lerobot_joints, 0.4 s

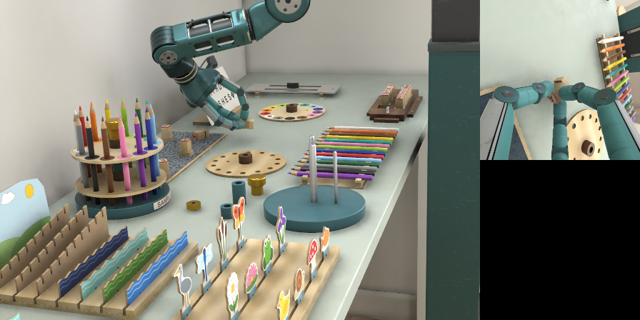R joints -17 20 60 -36 -101 -136, 344 12 51, -69 -24 -68, -60 72 35, 11, tips 0 -18 152, 6 4 147, -14 8 151. Torso joints 812. Base. Camera -179 1640 515, 30 -90 -31, -95 -29 -6
{"j1.pos": -17.3, "j2.pos": 19.5, "j3.pos": 60.0, "j4.pos": -35.7, "j5.pos": -100.7, "j6.pos": -135.6, "grip.pos": 8, "thumb_x.pos": 0.0, "thumb_y.pos": -18.0, "thumb_z.pos": 151.8, "index_x.pos": 6.4, "index_y.pos": 3.7, "index_z.pos": 147.5, "middle_x.pos": -14.4, "middle_y.pos": 8.3, "middle_z.pos": 150.5, "t1.pos": 811.8, "forward.pos": 0.0, "left.pos": 0.0, "turn_left.pos": 0.0}

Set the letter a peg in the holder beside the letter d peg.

{"j1.pos": -20.6, "j2.pos": 3.1, "j3.pos": 91.9, "j4.pos": -39.2, "j5.pos": -99.7, "j6.pos": -121.5, "grip.pos": 0, "thumb_x.pos": 0.0, "thumb_y.pos": -12.0, "thumb_z.pos": 149.0, "index_x.pos": 6.5, "index_y.pos": 3.3, "index_z.pos": 147.5, "middle_x.pos": -7.2, "middle_y.pos": 4.2, "middle_z.pos": 147.0, "t1.pos": 811.8, "forward.pos": 0.0, "left.pos": 0.0, "turn_left.pos": 0.0}
